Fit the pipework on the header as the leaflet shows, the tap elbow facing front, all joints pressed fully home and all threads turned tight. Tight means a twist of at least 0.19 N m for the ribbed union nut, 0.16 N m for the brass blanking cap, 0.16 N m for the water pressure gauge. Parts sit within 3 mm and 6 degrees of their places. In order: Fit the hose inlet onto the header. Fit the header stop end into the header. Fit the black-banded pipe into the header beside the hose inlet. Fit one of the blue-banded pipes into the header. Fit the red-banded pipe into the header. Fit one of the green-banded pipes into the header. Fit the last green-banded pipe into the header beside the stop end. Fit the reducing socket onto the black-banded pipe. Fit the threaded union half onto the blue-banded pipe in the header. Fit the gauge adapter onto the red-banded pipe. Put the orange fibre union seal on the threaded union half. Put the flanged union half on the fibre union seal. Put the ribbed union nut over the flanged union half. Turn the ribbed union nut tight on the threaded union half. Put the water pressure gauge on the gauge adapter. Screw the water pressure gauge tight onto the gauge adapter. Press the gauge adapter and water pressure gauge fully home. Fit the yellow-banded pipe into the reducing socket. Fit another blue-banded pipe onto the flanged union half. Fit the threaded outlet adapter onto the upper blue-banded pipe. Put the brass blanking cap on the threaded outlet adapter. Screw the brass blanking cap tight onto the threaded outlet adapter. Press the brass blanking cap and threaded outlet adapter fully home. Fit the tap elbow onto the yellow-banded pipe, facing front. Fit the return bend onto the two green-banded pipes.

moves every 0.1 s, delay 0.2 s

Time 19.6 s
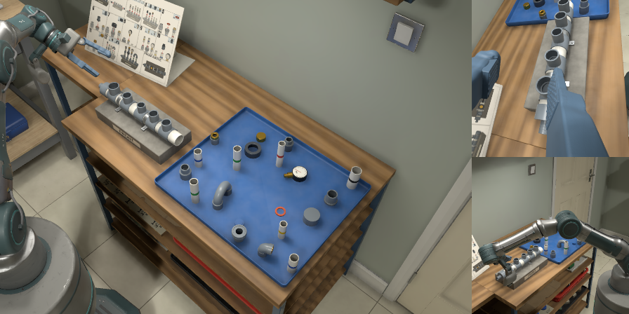C551 R397755539576558470440544433060e355681469

R548505464497501504500
R548504464497501504500
R548505465497501505500
R548504465497501505500
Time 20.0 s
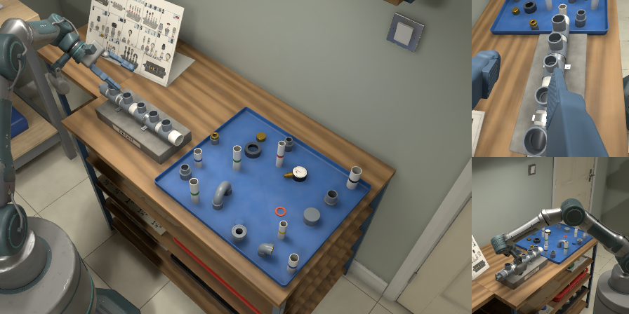C551 R414757527572561467437537432060e363674463

R548505465497501504500
R548505464497501504500
R548505464497501504500
R548504464498501504500
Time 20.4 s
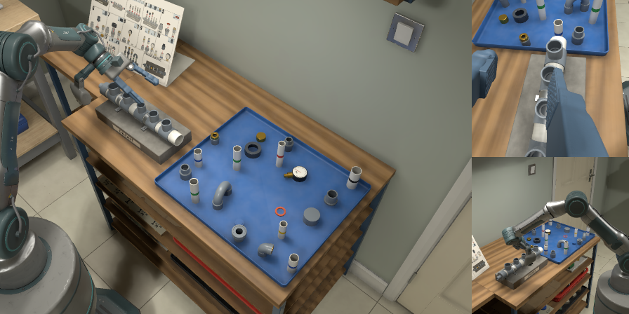C551 R436760511567564463434529431063e376668456

R548504465498501504500
R548505465498501504500
R548505465498500504500
R548505465499500504500
